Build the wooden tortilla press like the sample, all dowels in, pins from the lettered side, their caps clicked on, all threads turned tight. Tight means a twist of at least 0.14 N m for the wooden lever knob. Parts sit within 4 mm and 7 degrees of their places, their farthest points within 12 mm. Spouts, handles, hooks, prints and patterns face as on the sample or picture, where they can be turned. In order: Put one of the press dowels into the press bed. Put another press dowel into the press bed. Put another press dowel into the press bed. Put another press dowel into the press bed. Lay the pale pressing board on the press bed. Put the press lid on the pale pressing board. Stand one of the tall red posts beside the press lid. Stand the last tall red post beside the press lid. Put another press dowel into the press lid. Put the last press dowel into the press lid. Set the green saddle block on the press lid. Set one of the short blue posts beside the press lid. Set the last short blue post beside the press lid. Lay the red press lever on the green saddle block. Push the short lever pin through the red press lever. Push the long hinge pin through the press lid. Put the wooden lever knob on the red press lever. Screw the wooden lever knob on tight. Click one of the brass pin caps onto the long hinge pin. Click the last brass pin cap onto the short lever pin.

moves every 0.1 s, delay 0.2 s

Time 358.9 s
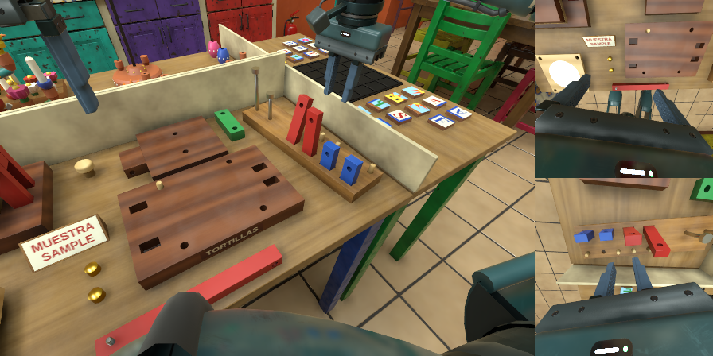C545 R539563371498600502434497575030e593518318 L440537312500600500596500527110e389495258 E484546

R504550500e505514501
R500546500
R499536500
R500523499
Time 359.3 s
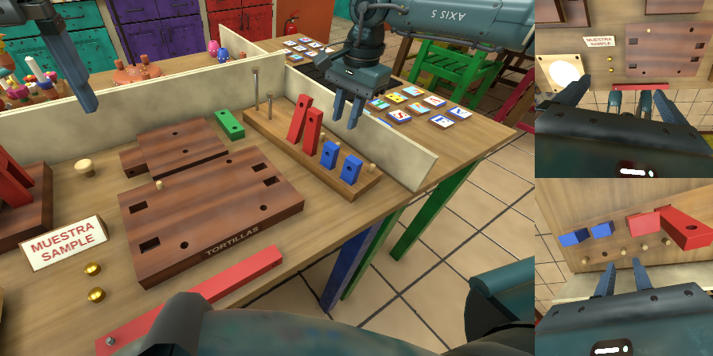C546 R542582372499600500440499580030e595523318 L440537312500600500596500527110e389494257 E484546

R500511499
R500504500
hold
hold
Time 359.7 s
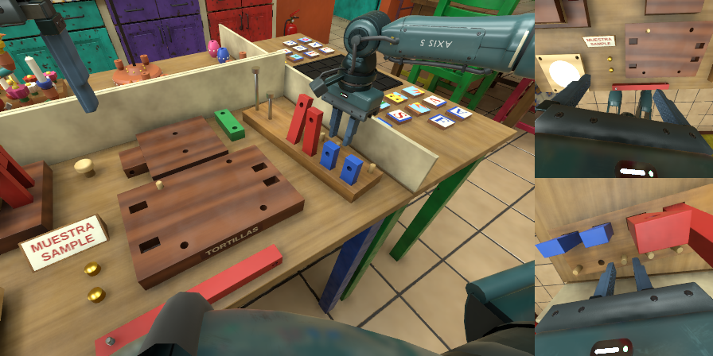C545 R542589372499600501440499580030e595526318 L440537312500600500596500527110e389494258 E484546

hold
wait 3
R500508500499499499500
R500515500
R500514500
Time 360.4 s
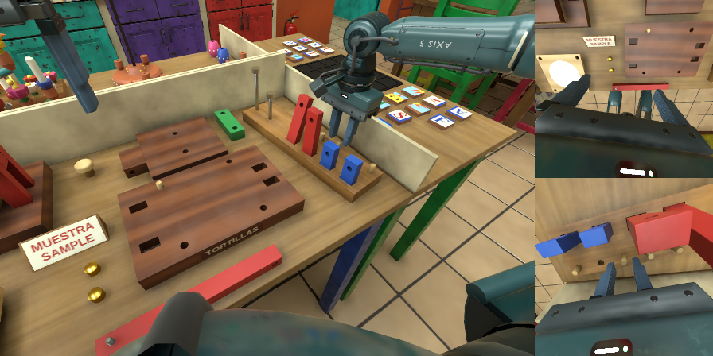C545 R542590372499600500440499580030e595527319 L440537312500600500596500527110e389494258 E484546

R500508500500500500470
R500504500
hold
hold
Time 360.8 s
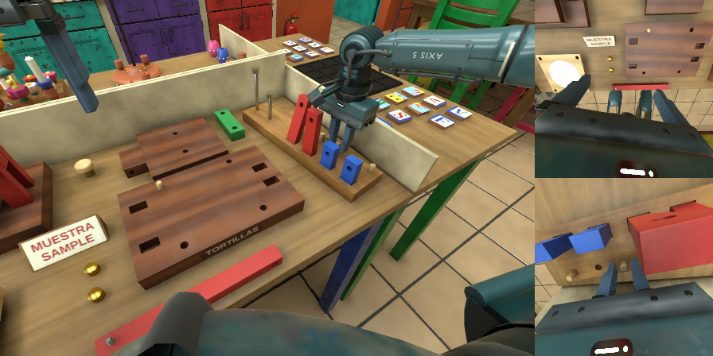C545 R542594372500600500439500580016e595528319 L440537312500600500596500527110e389494258 E484546

hold
hold
R500498500
R500489500
R499478500
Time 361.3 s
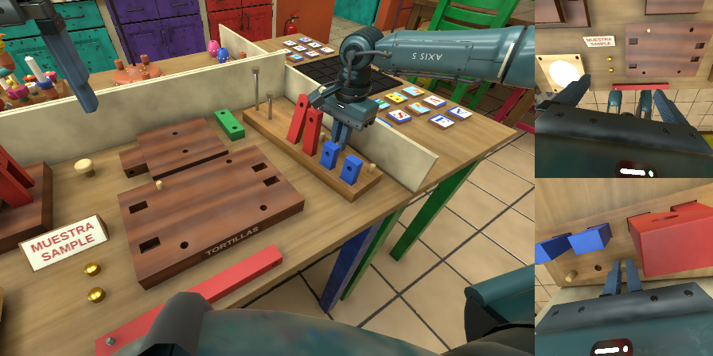C545 R542594372500600500439500580010e595528319 L440537312500600500596500527110e389494258 E484546

R499464500
R500453500
R500445501e497479496
R499444501499501500500e493476497
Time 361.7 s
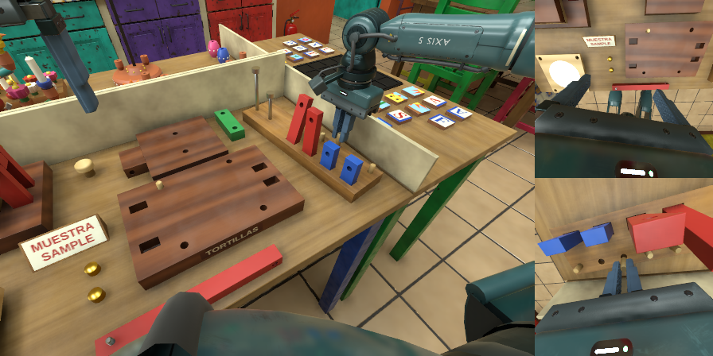C546 R542582372499600500439500579010e595523318 L440537312500600500596500527110e389494257 E484546

R493452499
R484464497500501500500
R468478494500502500500
R452487491500503500500
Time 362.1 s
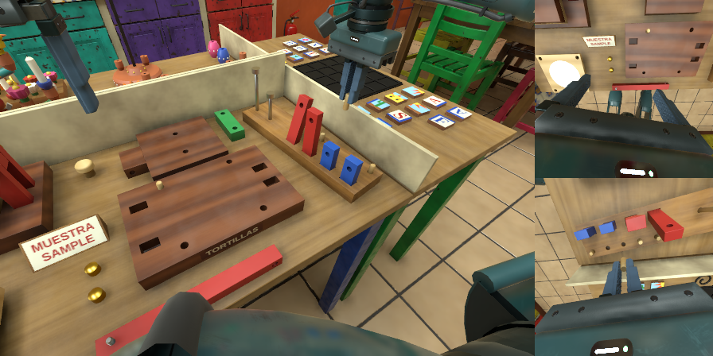C545 R540560371499600499440500580010e590515318 L440537312500600500596500527110e389495258 E484546

R443496489500503500500
R441503488501503500500e462492511
R444514489501503500500e463496510
R448523490500503501500e465503510
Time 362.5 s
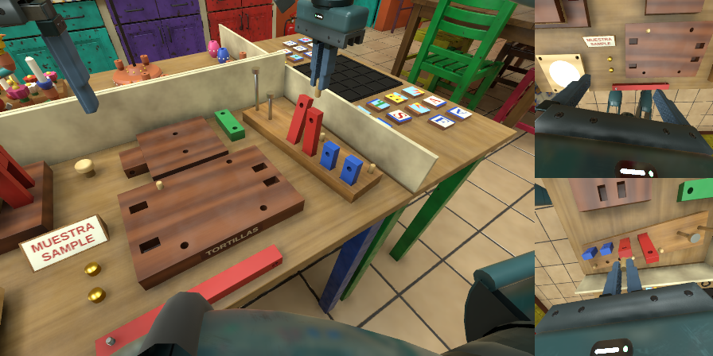C545 R519555367500600499443500582010e576511323 L440537312500600500596500527110e389495258 E484546

R453533491500503501500
R456539491500503500500
R456541491500503500500
R459540492501502501500
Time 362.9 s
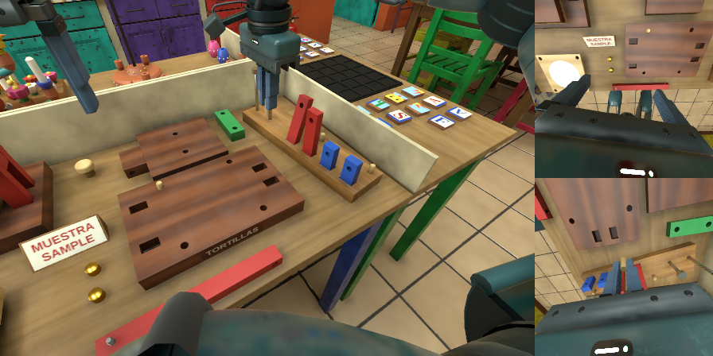C545 R496567363500600500447500585010e560514328 L440537312500600500596500527110e389494258 E484546

R470535494501501501500
R482528496
R491518499
R497509500
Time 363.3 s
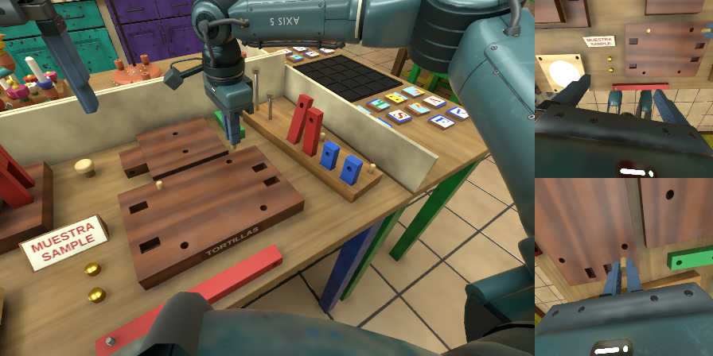C546 R480583360500600500450500586010e548522330 L440537312500600500596500527110e389494258 E484546

R500504500
hold
R501500500
hold
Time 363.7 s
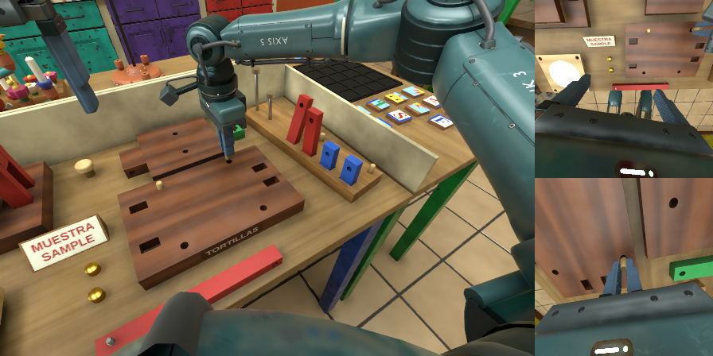C545 R479588360499600500450500586010e548523330 L440537312500600500596500527110e389494258 E484546

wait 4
R500501500
R500503500500500499500
R500507500
R500510499
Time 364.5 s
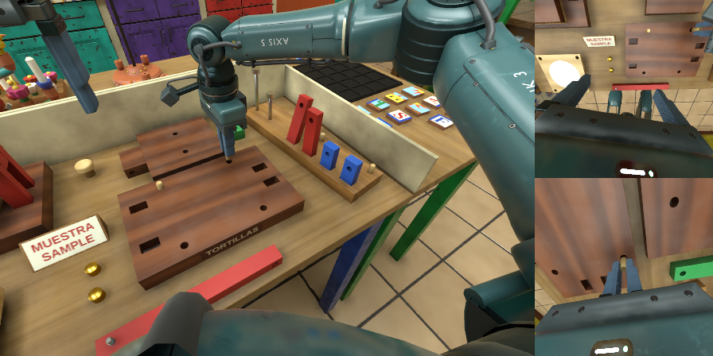C545 R479588360500600500450500586010e548523330 L440537312500600500596500527110e389495258 E484546

R500509499
R500507500
R500508500
hold
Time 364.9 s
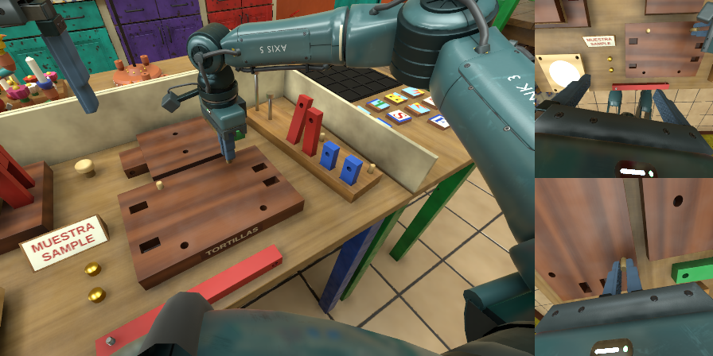C545 R479590360500600500450500587010e547524331 L440537312500600500596500527110e389495258 E484546

hold
R500503500500500500500
R500500500500500500514
hold
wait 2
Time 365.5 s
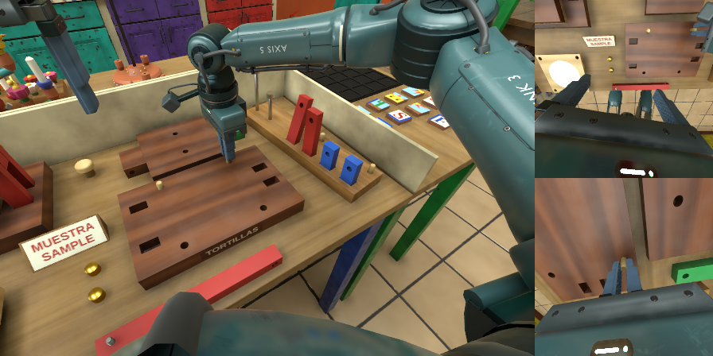C546 R479590360500600500450500587016e547524331 L440537312500600500596500527110e389495258 E484546

R500498500
R500492500e500493498
R500486500
R500487500
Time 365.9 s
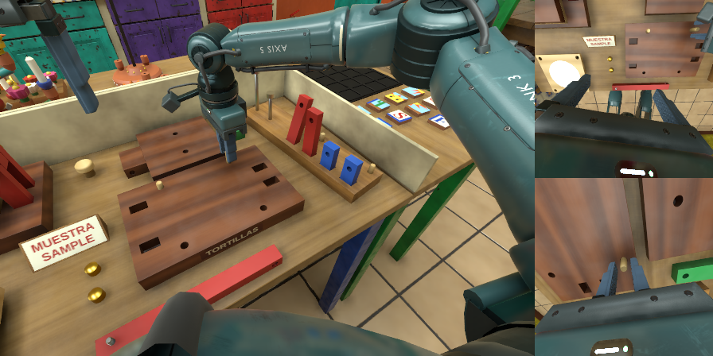C546 R479589360500600500450500587024e547523330 L440537312500600500596500527110e389495258 E484546

R500492500
R500497500
hold
R500500500500500500476
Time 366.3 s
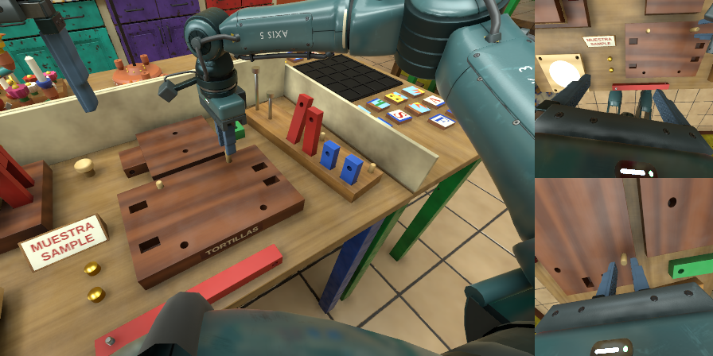C545 R479585360500600500450500586024e547521330 L440537312500600500596500527110e389494258 E484546

R500500500
hold
hold
hold
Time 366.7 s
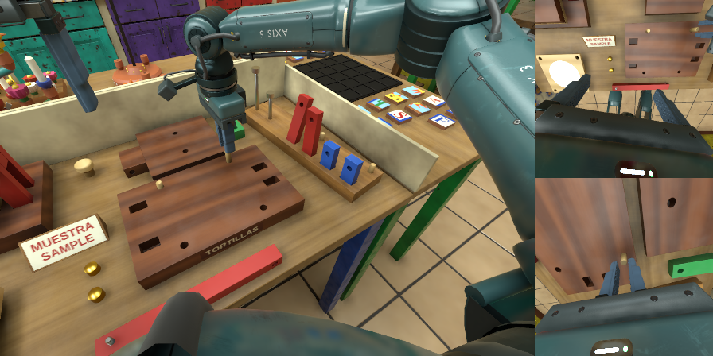C545 R479585360500600500450500587008e547521330 L440537312500600500596500527110e389494258 E484546

hold
R500501500
R500506500
R500511500
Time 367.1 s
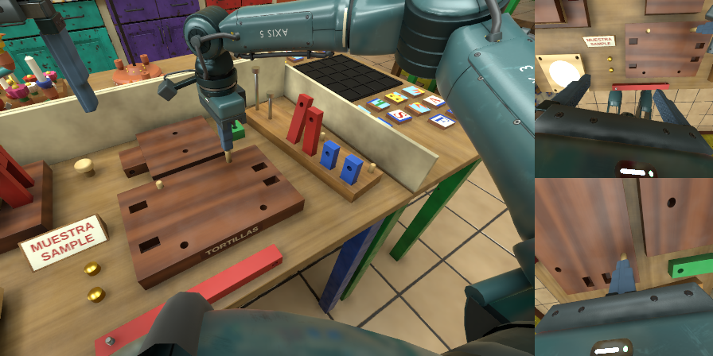C545 R479585360500600500450500587000e547521330 L440537312500600500596500527110e389494258 E484546

R500514500
R500517499
R501521499
R501525500
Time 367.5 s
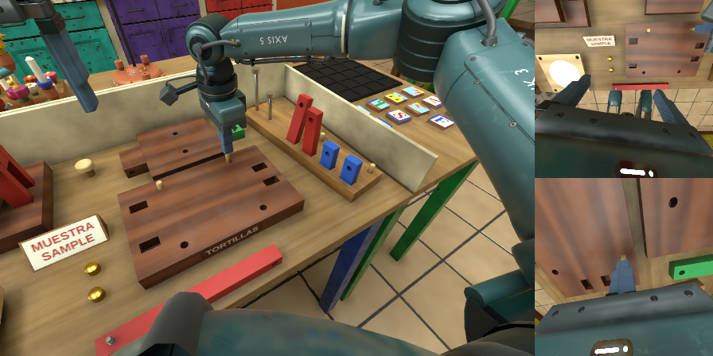C545 R479587360499600501450499587000e547522331 L440537312500600500596500527110e389494258 E484546

R501525500
R501522500
R501518499
hold
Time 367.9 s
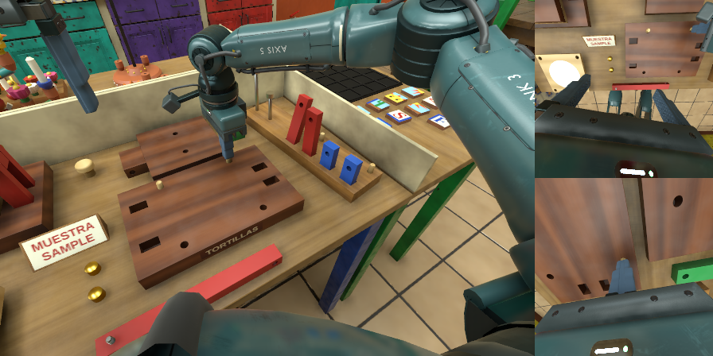C545 R479591361499600501450499587000e547524331 L440537312500600500596500527110e389495258 E484546

hold
R501510499 L499501503
R501505499
R501502499 L500501502
R502498499500500500530 L498501502
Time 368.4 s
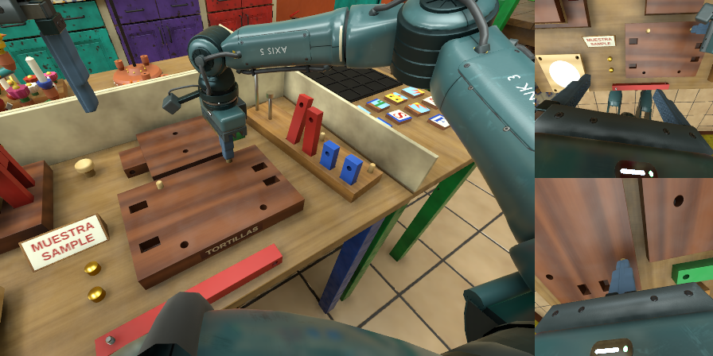C545 R479591360500600501450499587000e547524331 L439537312500600500596500527110e389495258 E484546

R507490499500499500500 L489503506503499501500
R514480499 L477507511506497503500
R531475497499499500500 L463511517510496505500
R548473496499498500500 L451514522514495507500e481512482
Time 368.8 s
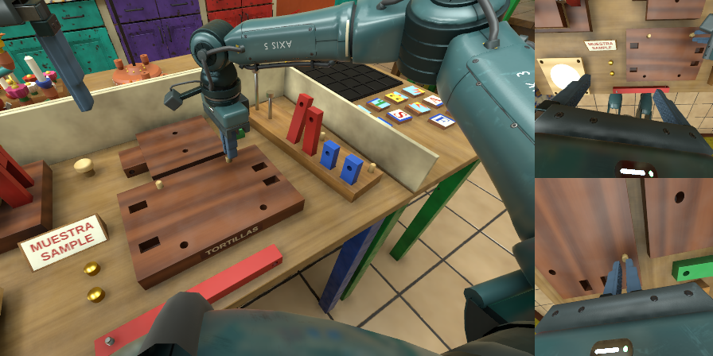C545 R482586360500600501449499586018e551521330 L434538315498600504596501528110e387496256 E484546

R556472496500497500500 L446515525516495507500e481514480
R558472495500497500500 L444514526516495507500
R559476495499498500500e553490481 L444514526516495506500
R561480495499498500500 L446513525517495506500
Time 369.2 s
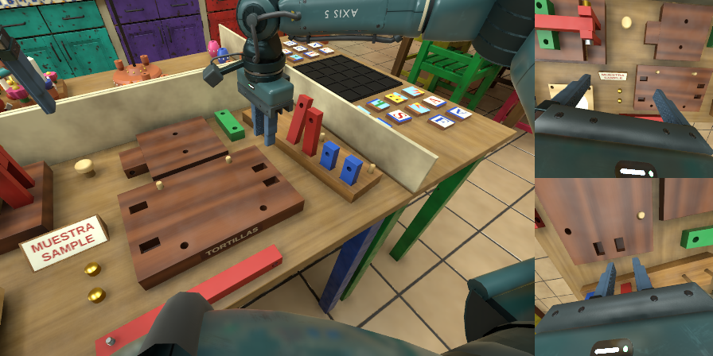C545 R502576358499600501446499584030e568517327 L415544324489597523594502535110e380501251 E484546

R563489494499497499500 L455511520514495505500
R565499495499497499500 L466508515510497504500
R565510495499497500500 L479505510507498503500
R561517495500497500500 L490503505
